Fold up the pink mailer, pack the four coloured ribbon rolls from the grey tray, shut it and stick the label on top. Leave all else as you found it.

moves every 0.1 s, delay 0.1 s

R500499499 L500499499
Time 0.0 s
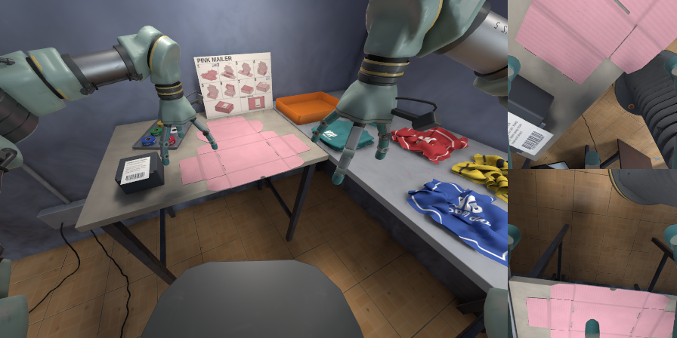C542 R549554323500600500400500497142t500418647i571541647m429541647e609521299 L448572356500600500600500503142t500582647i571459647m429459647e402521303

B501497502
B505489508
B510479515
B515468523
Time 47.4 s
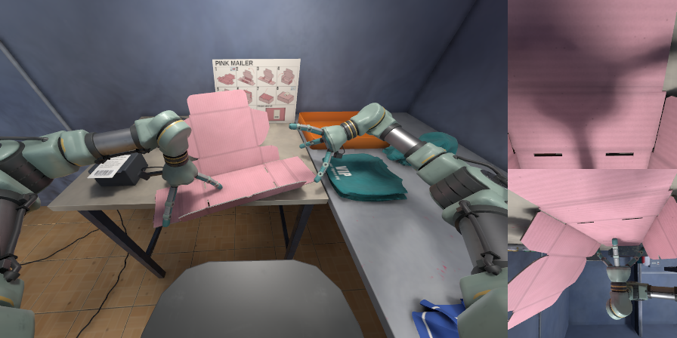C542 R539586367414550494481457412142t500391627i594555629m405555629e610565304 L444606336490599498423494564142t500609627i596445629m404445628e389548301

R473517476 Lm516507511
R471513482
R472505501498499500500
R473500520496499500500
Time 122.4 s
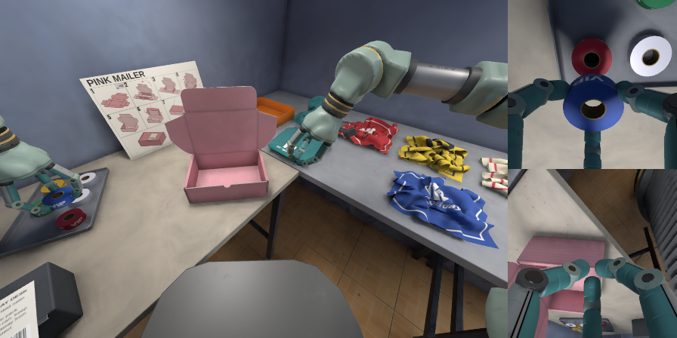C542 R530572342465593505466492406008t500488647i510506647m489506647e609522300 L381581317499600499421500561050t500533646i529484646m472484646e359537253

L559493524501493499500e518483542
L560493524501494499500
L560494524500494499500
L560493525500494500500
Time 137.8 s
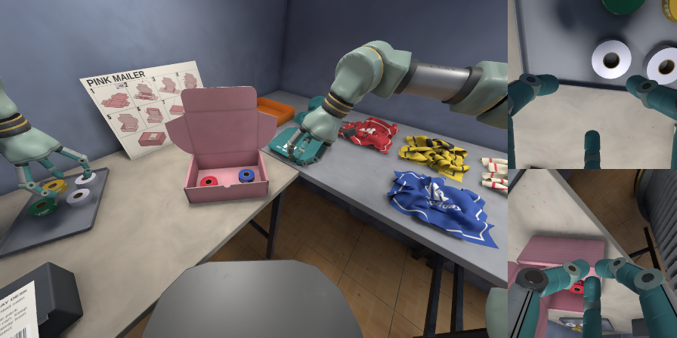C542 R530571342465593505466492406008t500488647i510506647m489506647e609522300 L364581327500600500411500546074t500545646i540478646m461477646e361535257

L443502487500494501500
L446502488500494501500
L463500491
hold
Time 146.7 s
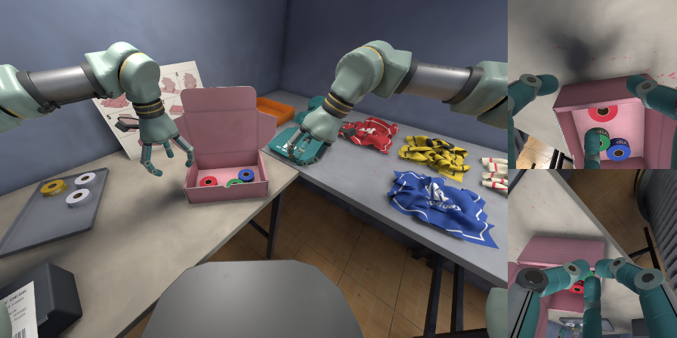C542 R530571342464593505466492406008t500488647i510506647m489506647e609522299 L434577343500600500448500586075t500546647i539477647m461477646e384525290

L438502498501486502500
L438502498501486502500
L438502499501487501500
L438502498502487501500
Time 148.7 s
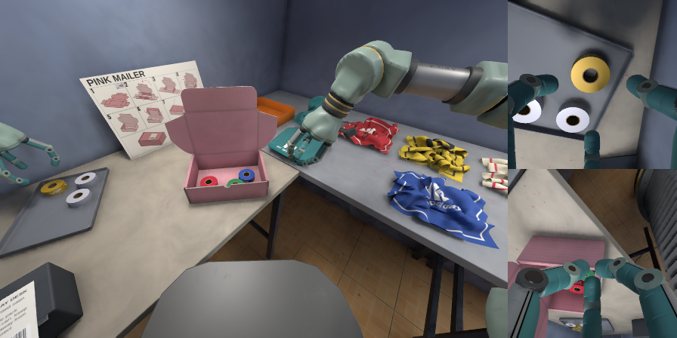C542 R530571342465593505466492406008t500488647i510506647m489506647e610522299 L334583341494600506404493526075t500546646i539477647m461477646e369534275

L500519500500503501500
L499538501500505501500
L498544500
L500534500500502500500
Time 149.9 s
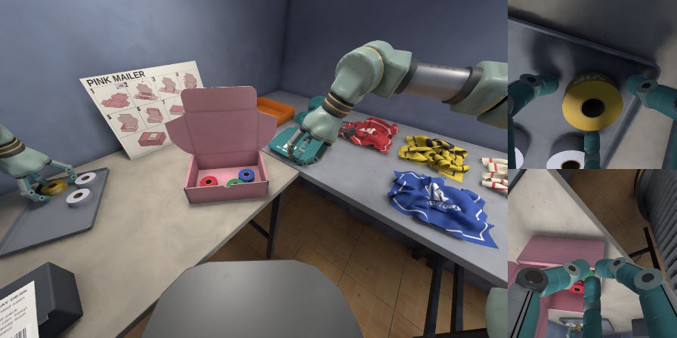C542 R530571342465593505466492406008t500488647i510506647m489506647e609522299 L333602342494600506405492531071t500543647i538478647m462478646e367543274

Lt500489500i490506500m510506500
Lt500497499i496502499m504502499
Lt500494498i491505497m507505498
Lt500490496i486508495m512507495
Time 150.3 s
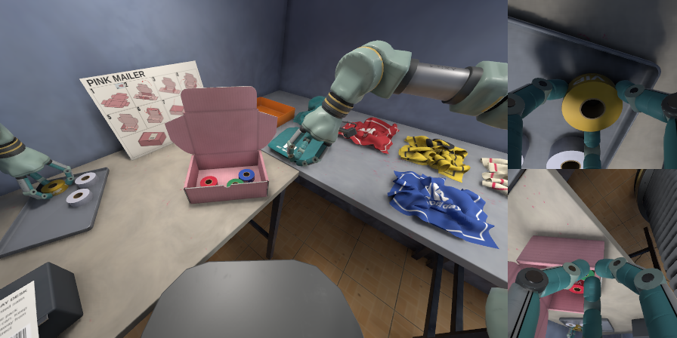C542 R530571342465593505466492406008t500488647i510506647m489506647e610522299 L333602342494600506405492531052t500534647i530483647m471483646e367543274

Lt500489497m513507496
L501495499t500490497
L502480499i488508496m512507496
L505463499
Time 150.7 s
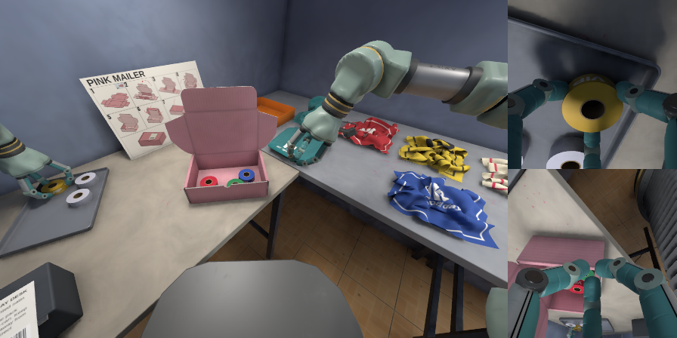C542 R530571342465593505466492406008t500488647i510506647m489506647e610522299 L333602342494600506405492531050t500533646i529483646m472483646e367543274

L509451499
L511450498
L509465498
hold
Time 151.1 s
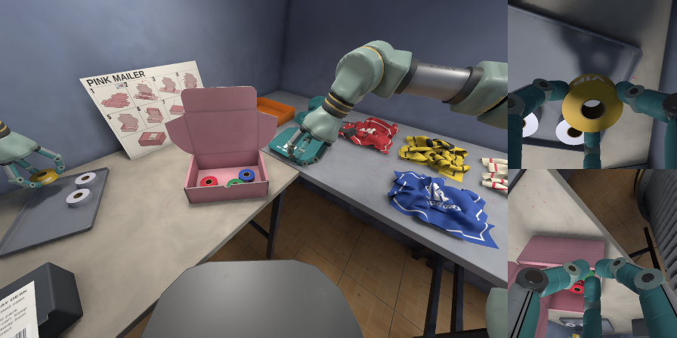C542 R530571342465593505466492406008t500488647i510506647m489506647e610522299 L335586342493600506405492531050t500533646i529483646m472483646e368535274

L502496499
hold
hold
L525496498499501499500
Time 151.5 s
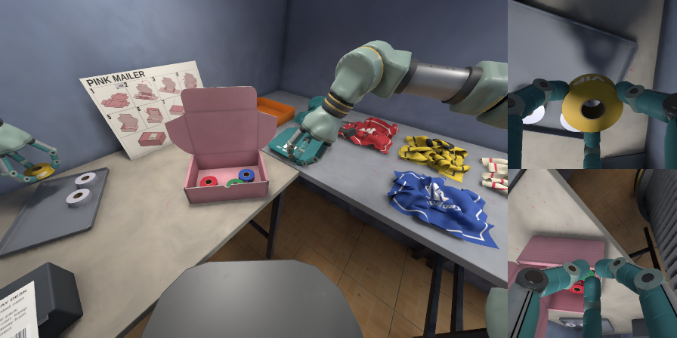C542 R530571342465593505466492406008t500488647i510506647m489506647e610522299 L336584342494600506405492531050t500533646i529483646m472483646e369534274

L548494498499502499500
L564493499499503499500e495494488
L565493499499503499500
L566494499
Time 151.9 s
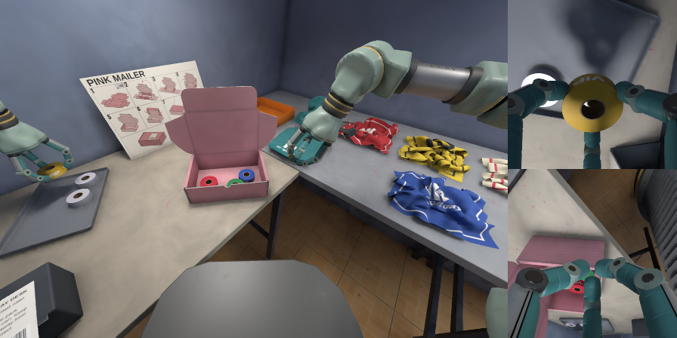C542 R530571342465593505466492406008t500488647i510506647m489506647e610522299 L352583342494600505406493534050t500533646i529483646m472483646e367532269

L566494499499502499500i488509496m511507496
L565494499499503498500
L565493499498503498500
L565493499498503498500
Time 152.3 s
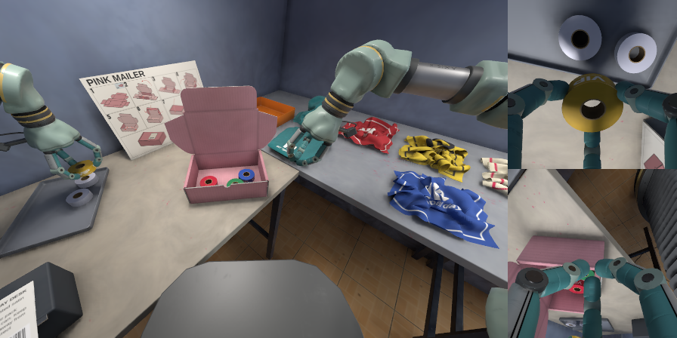C542 R530571342465593505466492406008t500488647i510506647m489506647e609522299 L376581342496600504407495537050t500533646i529483646m472483646e368531271

L566494499499503499500
L565494499499503499500
L565494499499503498500
L565493499499503498500
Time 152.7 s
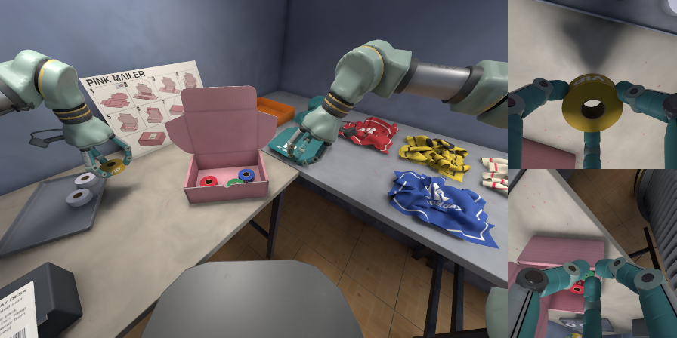C542 R530571342465593505466492406008t500488647i510506647m489506647e609522299 L400579342497600502409496540050t500533646i529483646m472483646e373529279

L565494499499503498500
L565494499499503499500
L564494500499503499500
L564495503500503499500
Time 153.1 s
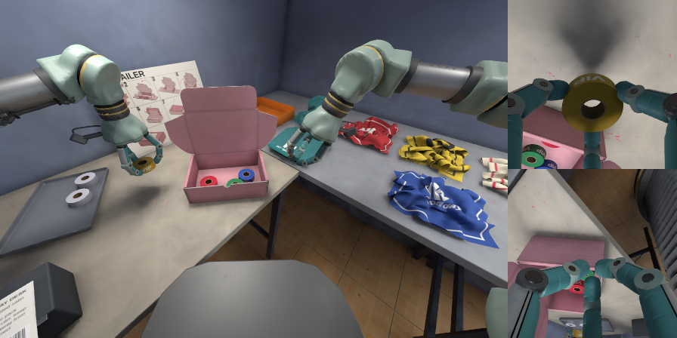C542 R530571342465593505466492406008t500488647i510506647m489506647e609522299 L424577343498600501410498544050t500533646i529483646m472483646e382527289

L563496507502503499500
L562497513504503499500
L561498517505503500500
L560499520505503500500
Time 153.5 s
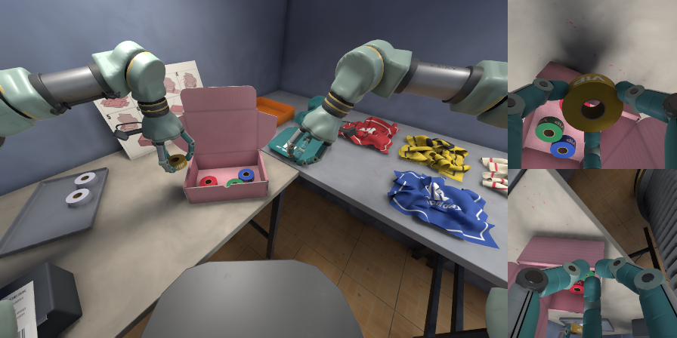C542 R530571342465593505466492406008t500488647i510506647m489506647e609522299 L447576346499600504412498547050t500533646i529483646m472483646e396526301

L558501520505504500500
L551509518504504500500
L541519514
L526534510500501500500
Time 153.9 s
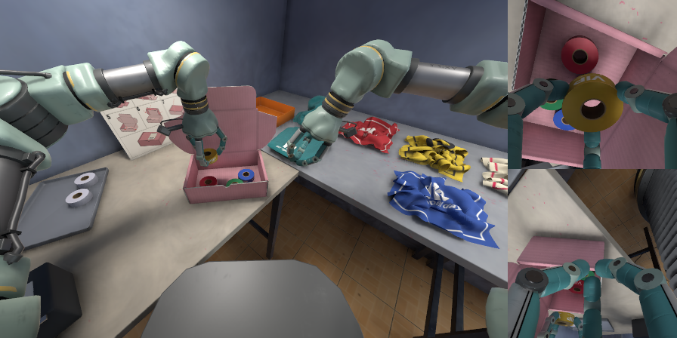C542 R530571342464593505466492406008t500488647i510506647m489506647e609522299 L468578354499600509414494551050t500533646i529483646m472483646e412527310

L514544506497501499500
L505546502496501499500
L500541500496500499500
L499531499497500500500
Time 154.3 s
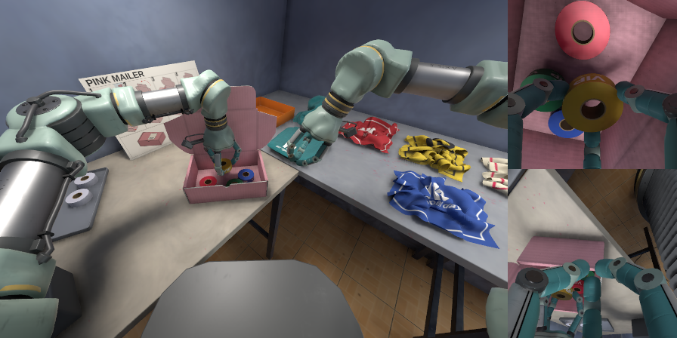C542 R530571342464593505466492406008t500488647i510506647m489506647e609522299 L474594356499600505415497552050t500533646i529483646m472483646e416537314

L499523499498500500500t500493498i491507497m508506497
L500512499t500498499i497502499m503502499
L499504499499500499500t500501500i501500500m499500500
Lt500502500i502499500m498499500
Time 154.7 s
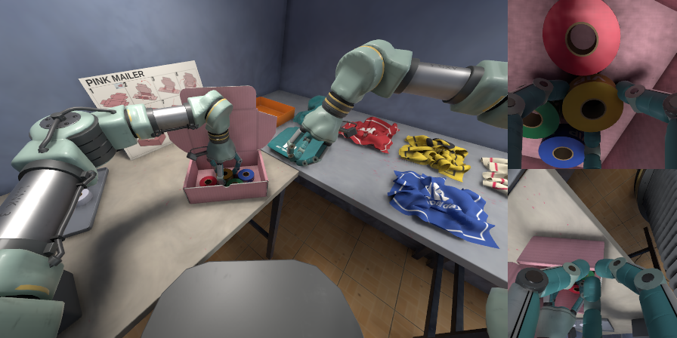C542 R530571341464593505466492406008t500488647i510506647m489506647e609522299 L473602357499600502415498552051t500534646i530483646m471483646e416542315

L499499499t500503500i503498500m497498500
Lt500504500i503498500m497498500
Lt500505500i504497500m495497500
hold
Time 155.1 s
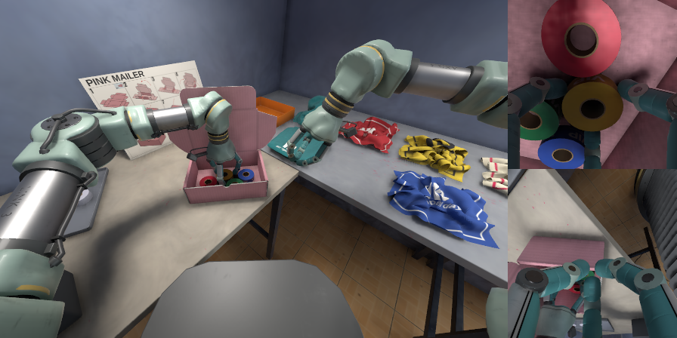C542 R530571342464593505466492406008t500488647i510506647m489506647e609522299 L473603357500600501415499552059t500538646i533481646m468481646e416542315

hold
Lt500501501m498499501
L500495499501500500500
L500475498503500501500t500501500
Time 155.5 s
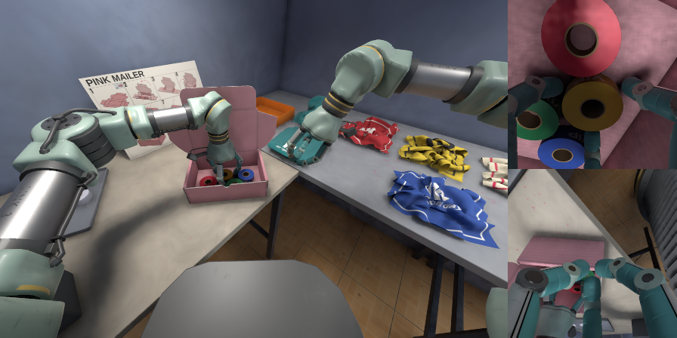C542 R530571342464593505466492406008t500488647i510506647m489506647e609522299 L473602357500600502415499552066t500541647i535480646m464479647e416542315

L499454498506500501500
L498442497507502500500
L496445495507504499500t500499500m501501500
L491455494505508497500t500496500i495503500m506503499
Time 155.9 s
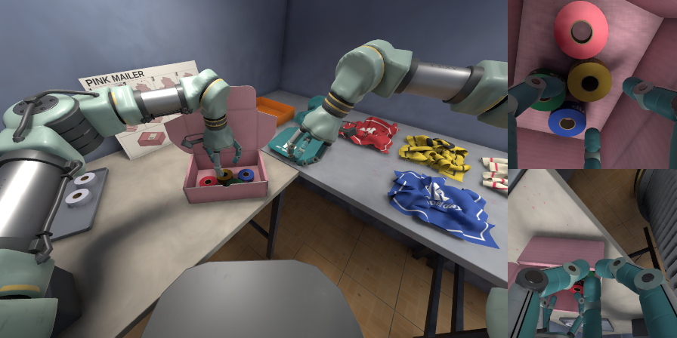C542 R530571341464593505466492406008t500488647i510506647m489506647e609522299 L473587356499600509415495553067t500542646i535480646m464479647e415533313

L487465493503513495500t500498500i498501500m502501500
L484474492502516493500t500497499i496502499m504502499
L482479491501519493500t500499500i499500500m501500500
L481481490502519492500t500496499i496503499m505503499
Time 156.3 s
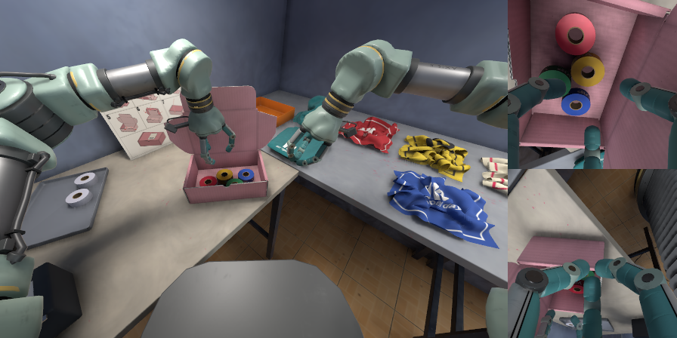C542 R530571342464593505466492406008t500488647i510506647m489506647e609522299 L468574354509599512427498568058t500538646i532481646m468481646e405526307

L481482490502520492500t500501501i501500501m500500501
L481483490503520492500t500497500i496502500m504503500
L482483491503520492500t500499501i500500501m499500501
L482483491504519492500t500497499i496502499m504503499
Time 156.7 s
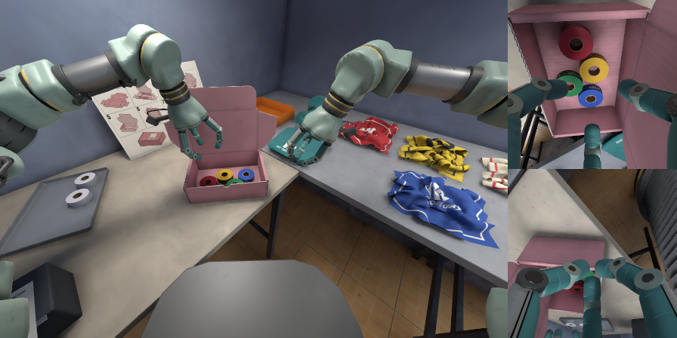C542 R530571342464593505466492406008t500488647i510506647m489506647e609522299 L462568351521597512444502583054t500536646i530483646m470483646e397527302

L482482491505519492500t500501500i500500501m501500500
L481483490505519492500t500499500m500499500
L482482490506519492500t500498501i500500501m500500501
L482483490506519492500t500497500i496503499m504503499
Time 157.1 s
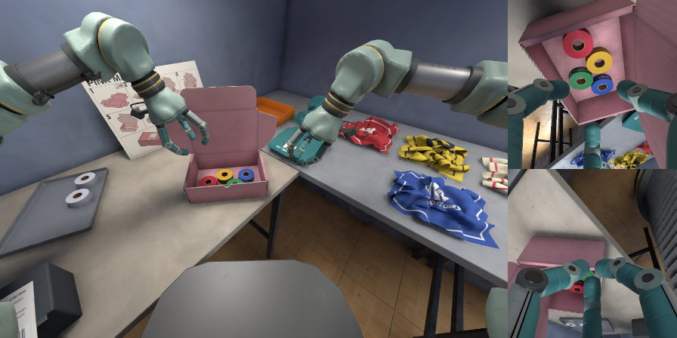C542 R530571342464593505466492406008t500488647i510506647m489506647e609522299 L455561347535593511469500595052t500534646i529483647m471483647e386528294

L482483491507518492500i498501500m501501500
L482483493508518492500t500499500
L484483496509517492500m499500500
L486484501509517491500t500497499i495503498m505503499
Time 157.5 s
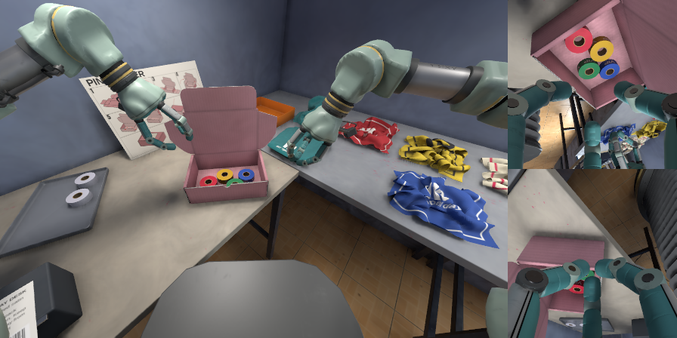C542 R530571342464593505466492406008t500488647i510506647m489506647e609522299 L449555345547588511492492599048t500532646i528484647m473484646e380530289

L489485506510517491500t500498500i499501500m501500500
L491485511510516490500t500497499i495503498m504502499
L493485514511516490500t500499501i501500501m499499501
L493485516512515490500t500498499i497502499m503502499
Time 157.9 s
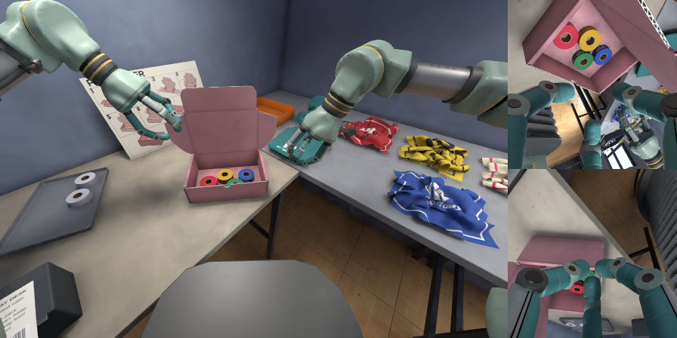C542 R530571342464593505466492406008t500488647i510506647m489506647e609522299 L446550348558581510509481598041t500530646i524486646m476486646e378532287

L493485516512514490500t500499501i501499501m500500501
L494485516513514490500t500498499i497502499m503502499
R498499499 L494485516513514490500t500499501i500500501m500500501
R486504502500501498500 L494486516514513490500t500498499i497502499m503502499
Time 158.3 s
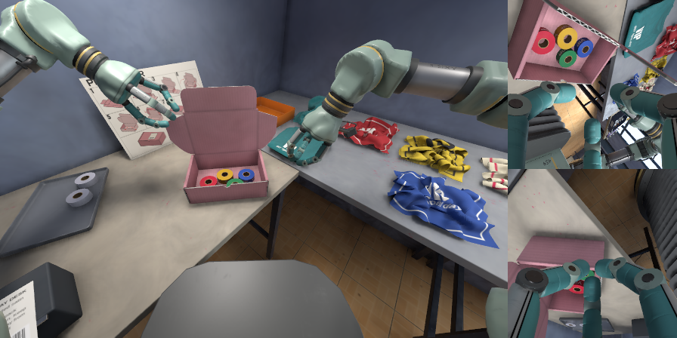C542 R530571342465593505466492406008t500488647i510506647m489506647e609522299 L443544355571570510525462589038t500528646i523487646m477487646e380534290

R472510505500501497500 L493485516514512490500t500499501i500499501m500500501
R461514507501502496500 L493486516515512490500t500498499i497502499m503502499
R458514508501502496500 L492486516515511490500t500499501i500500501m500500501
R459514508501502495500 L493486515516511490500t500497499i496502499m504502499
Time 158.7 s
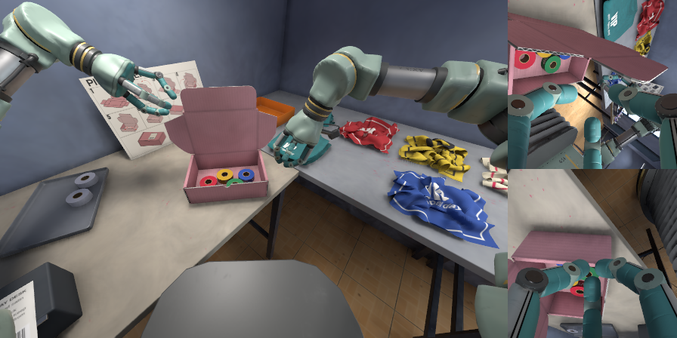C542 R518576344469595506464494407008t500488647i510506647m489506647e598522307 L441539362581558510532443576034t500526646i521488646m479488646e383536293

R462513506501502496500 L494485515517510490500t500501500i501499500m499500500
R475509504 L495485515517510490500t500500501i501500500
R489503501500501499500 L495486514516508491500t500500501
L498490509511505494500
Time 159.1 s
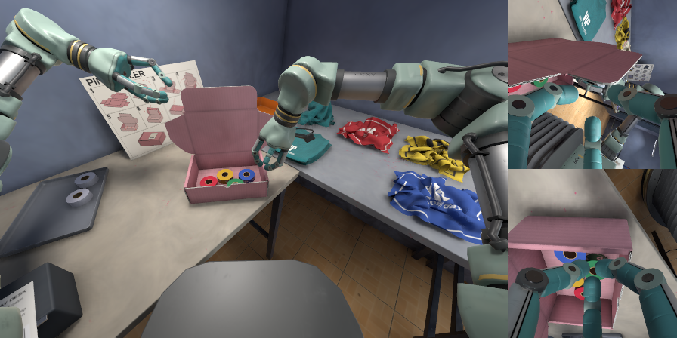C542 R507580346473596507462496408008t500488647i510506647m489506647e588522312 L438534368589545510532425558034t500526647i522488646m478488646e387536297

hold
L501498499501501499500
L501499498
L501499498500500500500
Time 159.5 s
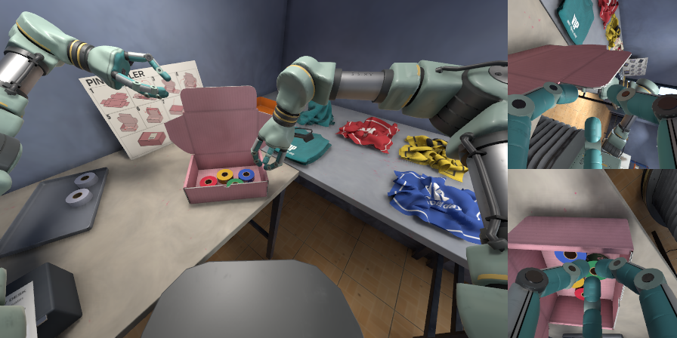C542 R507580346473596507462496408008t500488647i510506647m489506647e587521312 L438533369590542510531421554034t500525647i522488646m478488646e388536298

hold
hold
R502506498 L515505503498500500500
R502512498500499500500 L526511507496499500500
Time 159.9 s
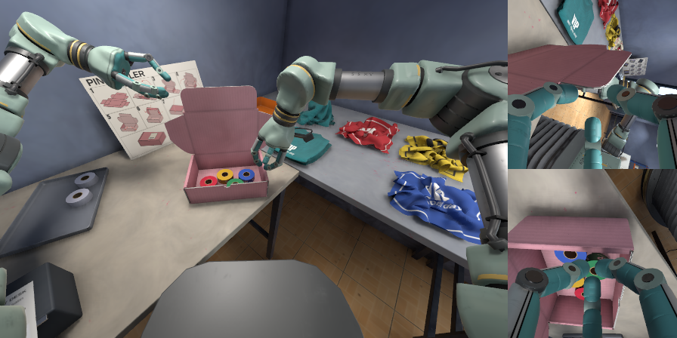C542 R507580346473596507462496408008t500488647i510506647m489506647e587521312 L438533369590542510531421554034t500525647i522488646m478488646e388536298

R502517499 L532514507
R502515500 L528511504
R501510499 L524509501
L521507499
